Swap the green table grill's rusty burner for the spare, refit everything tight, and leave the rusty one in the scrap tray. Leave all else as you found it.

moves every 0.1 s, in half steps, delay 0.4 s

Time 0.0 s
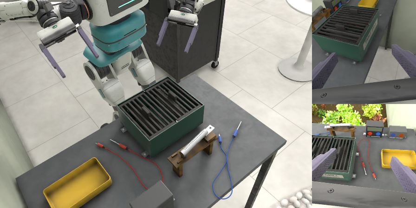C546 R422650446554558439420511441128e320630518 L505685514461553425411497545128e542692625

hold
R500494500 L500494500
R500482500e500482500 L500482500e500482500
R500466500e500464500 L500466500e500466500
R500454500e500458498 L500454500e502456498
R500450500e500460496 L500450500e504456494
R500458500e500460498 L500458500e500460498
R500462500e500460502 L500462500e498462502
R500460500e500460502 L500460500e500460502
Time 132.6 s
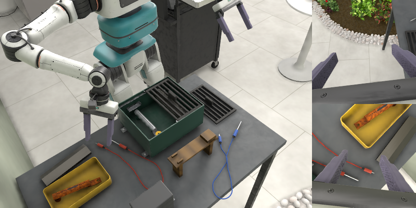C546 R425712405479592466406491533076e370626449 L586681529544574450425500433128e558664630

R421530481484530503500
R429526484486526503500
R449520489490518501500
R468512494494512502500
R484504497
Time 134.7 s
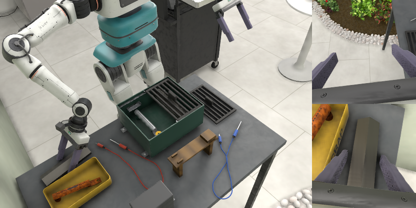C546 R390735397459582460430500571076e369630450 L586681528544574450425500433128e558664630

R500500500
R500500500500500500460
R500500500500500500460
R500500500500500500490
R500500500500500500490
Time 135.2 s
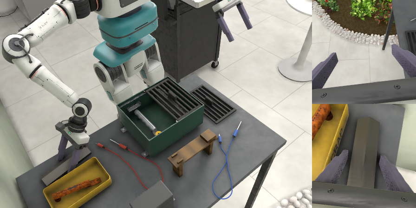C546 R390735397459582460430500571057e369630450 L586681528544575450426500433128e558664630

R500500500500500500490
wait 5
R500486500
R500472500
R504458502500498500500
R514450505500494500500
R531450512500486500500
R549456519500476500500
R565458526500470502500
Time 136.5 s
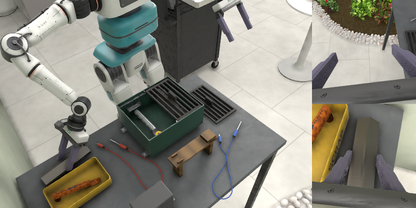C546 R391731397459582460430500571057e366628452 L586681528544575450426500433128e558664630

R572460528500466502500
R574460528500464500500
R574460530500464498500
R574460530500464500500
R574460530500464500500
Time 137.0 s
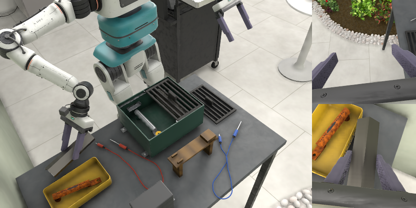C546 R403719402468582452417500555057e362627455 L586681529544575450426500433128e558664630

R576460530500464500500
R574460532500466500500
R574466532500466500500
R576470532500464500500e519492483
R576476532500464500500e523488481 Le500496502
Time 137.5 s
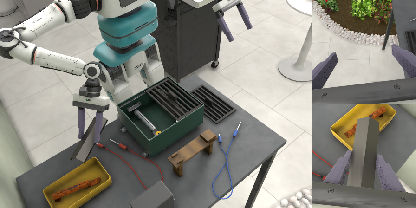C546 R424707410487582444403500523057e363626454 L586681528544575450426500433128e558664630

R574480532500464498500
R576480534500464498500
R576480534500464500500
R576480534500464500500
R574482534500464500500e535486480 Le502500500
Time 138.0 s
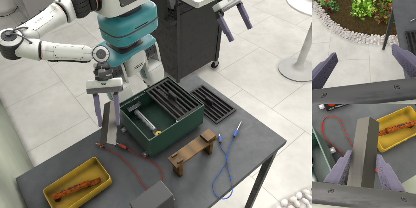C546 R445699420507582443401500489057e369625450 L586681529544575450426500433128e558663630

R574492534500464500500
R568506534500468500500
R553532525502474500500
R537552518502482498500
R518548509500492498500
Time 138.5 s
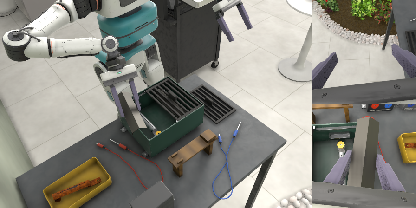C546 R466694429526582448411500455057e379622444 L586681529545575450426500433128e558663630

R504534502
R500516500
hold
hold
R498508500
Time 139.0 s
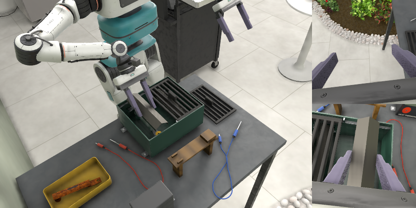C546 R477704434534582454420500440057e387626441 L586681528544575450426500433128e558663630

R498520500e506504498
R500532502e514508497
R500540502e512514497
R500536500500498500500e510514499
R500524500e506506498
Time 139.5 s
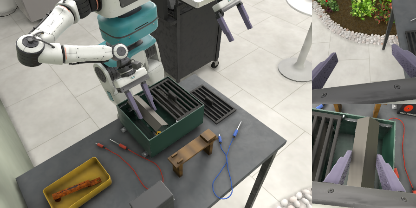C546 R477707434534582454420500440057e387626441 L586681529544574450426500433128e558663630

R500516500
R500512502
R500508502
R500502500
hold
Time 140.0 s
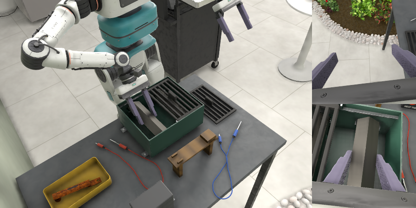C546 R477715434535582454420500440057e390629440 L586681528544575450426500433128e558663630

hold
R498502500500500500519
hold
hold
hold
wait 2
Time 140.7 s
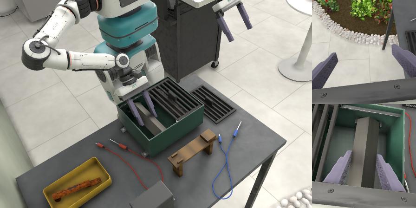C546 R477716435535582454420501440057e390630440 L586681529544575450426500433128e558663630

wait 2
R500488500
R500472500
R500446500
R502426500500500502460
R510420505500500502460
R519424511500500500460e512468497 Le500502500
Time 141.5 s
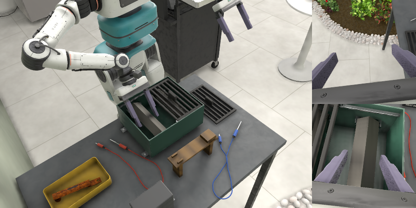C546 R477715435535582455420501440076e389629441 L586681528544574450426500433128e558663630

R543448524e549470485
R564474536500500500467
R580494543
R587504547
R589506549e624496499
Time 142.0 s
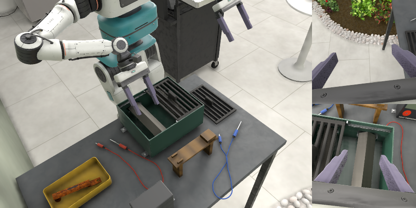C546 R480695436535582454420500440057e391621440 L586681529544574450425500433128e558663630

R589506551
R589506549
R589508549
R589512549e598514532
R585518549e592514537
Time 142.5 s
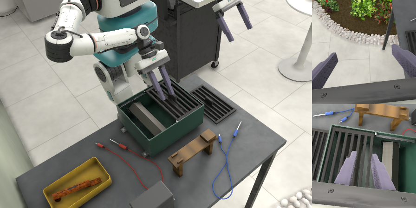C546 R503695449534582454420500440034e424620438 L586681528545575450426500433128e558663630

R581526547e582520543
R576534542e572526542
R562554534e560536542
R551572527
R543576523
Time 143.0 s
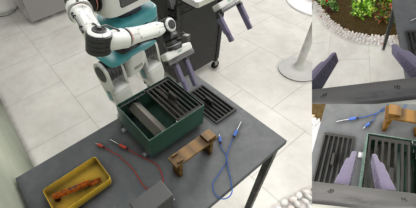C546 R527698463534582454420500440034e451625448 L586681529544575450426500433128e558663630

R537572520
R527552514
R516532507
R506514502
hold
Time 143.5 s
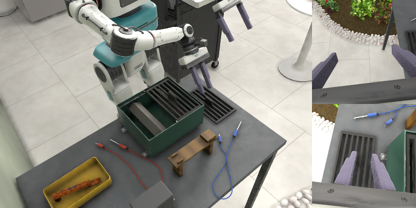C546 R543715471534582454420500440034e465637459 L586681529545575450426500433128e558663630

R500500500
hold
R500502500
R500512500
R500524500
R500538500
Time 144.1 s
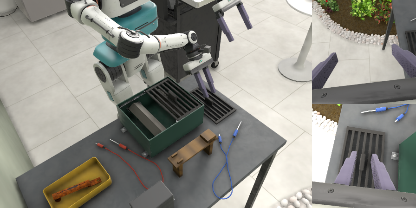C546 R546722473535582455420500440034e467639461 L586681529544574450426500433128e558663630

R500546498498500500500
R500538500
R500524500
R500512500
R500504500
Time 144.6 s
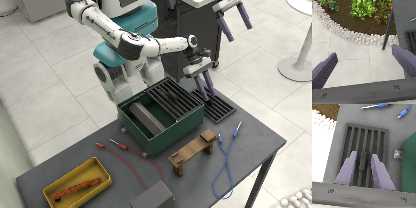C546 R546729473534582454420500440034e467644463 L586681529544575450426500433128e558663630

hold
R500500500500500500466
hold
hold
hold
hold
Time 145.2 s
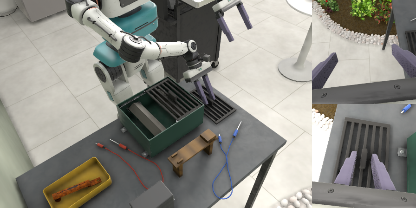C546 R546733473535582454420500440034e467646464 L586681529544574450426500433128e558663630

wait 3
R500490500
R498476500
R498452498e499468486
R494432496e493456478
R486412493e484448469
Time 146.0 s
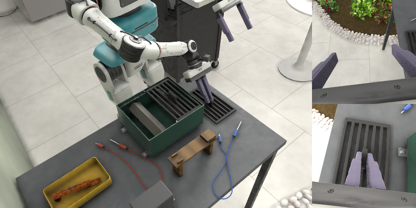C546 R546733473535582454420500440012e467646464 L587681528544575450426500433128e558663630

R479400489e480440467
R477398487e474440466
R473404486e470446468
R465418480e464454468
R453436473e454460465 Le500502500
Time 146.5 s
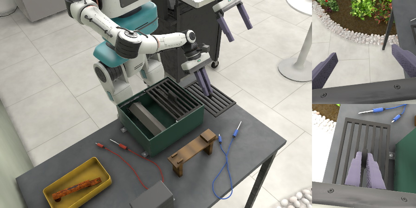C546 R543714471534582454420500440012e464634458 L587681528544575450425500433128e558663630

R436456462e436470458
R420468455e424476458
R413480451e414482459
R413490451e410488465
R413496453e406492471
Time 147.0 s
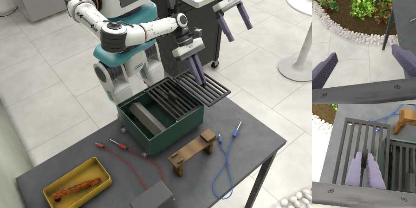C546 R531695465535582455420500439012e452623448 L587682528544575450425500433128e558664630

R413496453e399492476
R413494451e393498484
R413498453e388502492
R415500453e390498502
R416504455e389500510
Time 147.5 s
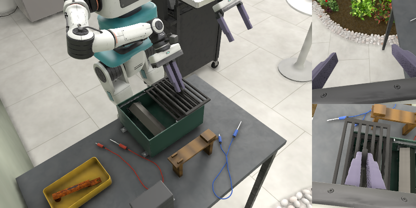C546 R507693451535582454420500439012e425620438 L587681528544575450425500433128e558663630

R422510459
R432516464
R451512475
R471504486
R488498495
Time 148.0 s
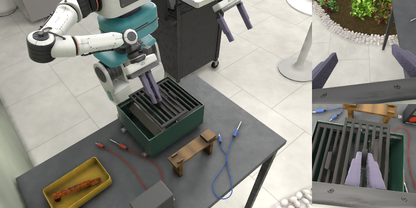C546 R483695438535582454421500439012e393621439 L586681528544574450425500433128e558663630

hold
hold
R500504502
R500514502
R500518502
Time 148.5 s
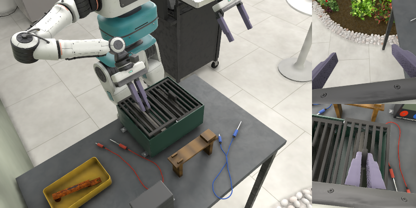C546 R476698434535582454420500440012e384623442 L586681528544575450425500433128e558663630

R500516502
R500512500
R500508502
R500502502
hold
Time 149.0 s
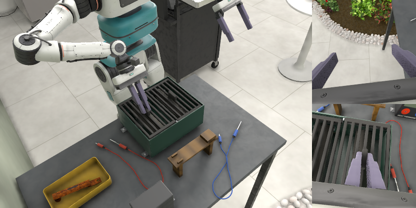C546 R476702434535582454420500440012e385625442 L586681528544575450426500433128e558663630

hold
R500504500500500500522
hold
hold
hold
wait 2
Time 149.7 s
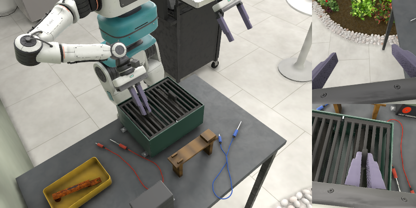C546 R476704434535581454420500440012e385626442 L586681529544574450425500433128e558663630

hold
hold
R498488502500500500540
R496472504500500500540
R494446508500502500540e488476505 Le502500500
R491426514500502500540e486472507
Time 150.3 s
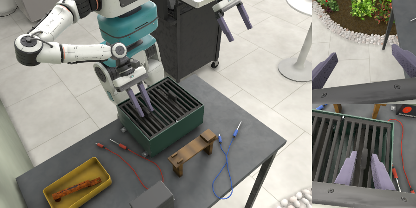C546 R476704434535582454420500440034e385626442 L586681529544575450426500433128e558663630

R489418515500500502540e481474509
R489420511500500502540e483472509
R494440508500500500535
R496464506
R498484502
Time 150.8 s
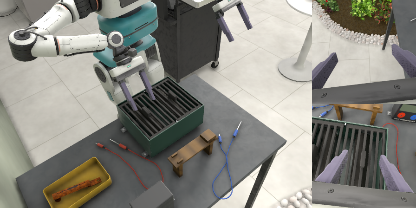C546 R474688437535582453420500440093e381620443 L586681529544575450426500433128e558664630

R500496500
hold
hold
hold
hold
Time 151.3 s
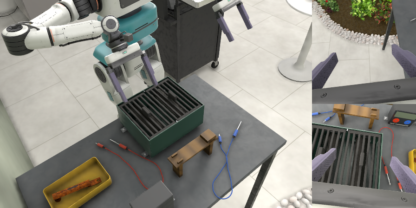C546 R473679438535582454420500440128e379617445 L586681529544574450426500433128e559664630

hold
hold
hold
hold
hold
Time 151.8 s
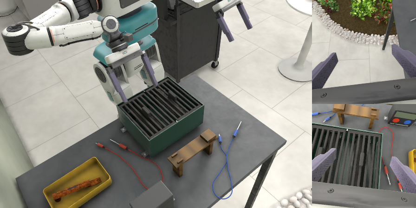C546 R473679438535582453420500440128e379617445 L586681529544574450426500433128e559664630

hold
hold
hold
hold
hold
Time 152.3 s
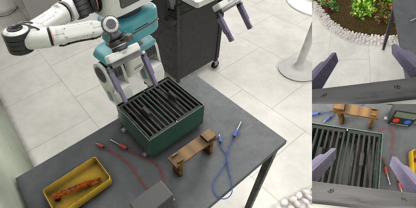C546 R473679438535582453420500440128e379617445 L586681529544574450426500433128e559664630

done
